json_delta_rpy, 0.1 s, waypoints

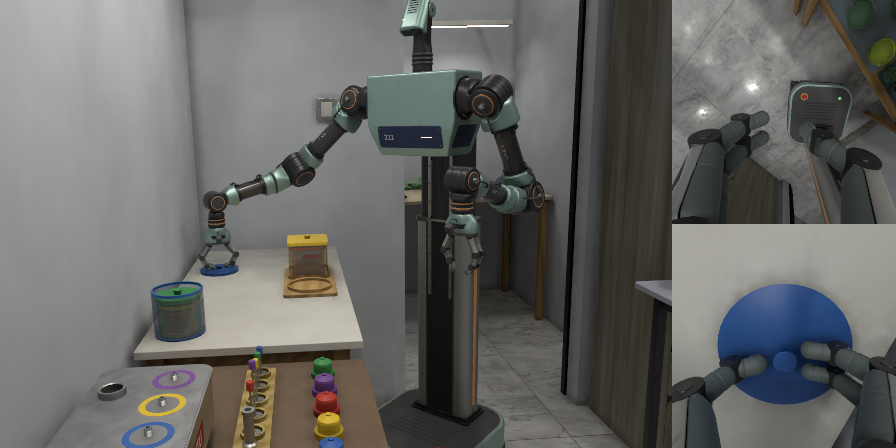R 422 -588 810, 0 0 -100, 86 -51 0, 31, tips 0 -24 129, 12 23 130, -12 24 130. L 262 256 912, 0 0 -100, 0 -100 0, 31, tips 0 24 146, 12 -23 147, -12 -23 147. Base. Camera 1609 995 1323, -74 -65 -19, -66 75 -3

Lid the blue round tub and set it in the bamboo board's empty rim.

{"right": {"position": {"x": 0.1, "y": 1.0, "z": -4.0}, "rotation": {"roll": -0.2, "pitch": 0.1, "yaw": -0.5}, "grip": 0.25, "thumb": {"thumb_x": 0.0, "thumb_y": 0.0, "thumb_z": 0.8}, "index": {"index_x": 0.0, "index_y": -0.1, "index_z": -0.3}, "middle": {"middle_x": 0.0, "middle_y": 0.3, "middle_z": 0.3}}, "left": {"position": {"x": -0.3, "y": 0.0, "z": -0.1}, "rotation": {"roll": 0.0, "pitch": -0.1, "yaw": 0.0}, "thumb": {"thumb_x": 0.0, "thumb_y": 0.7, "thumb_z": 0.5}, "index": {"index_x": 0.0, "index_y": 0.0, "index_z": 0.4}, "middle": {"middle_x": 0.0, "middle_y": 0.0, "middle_z": 0.4}}, "base": {"forward": -0.6, "left": 0.0, "turn_left": 0.0}}
